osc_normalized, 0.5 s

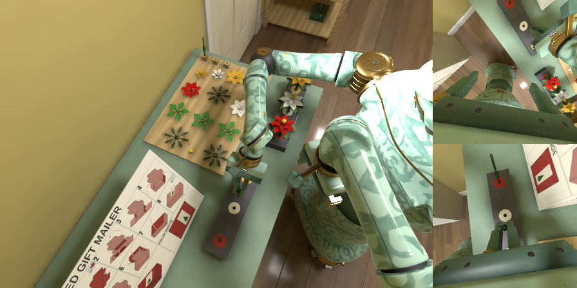R 558 -58 859, 31 40 -86, 80 -61 0, 11. L 411 28 1071, 0 0 -100, 0 -100 0, 110. Base. Camera 658 184 1696, -7 -45 -89, -97 24 -4

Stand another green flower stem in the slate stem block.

[0.125, 0.179, -0.053, 0.000, 0.000, 0.000, 0.83, 0.000, 0.000, 0.000, 0.000, 0.000, 0.000, -1.00, 0.000, 0.000, 0.000]
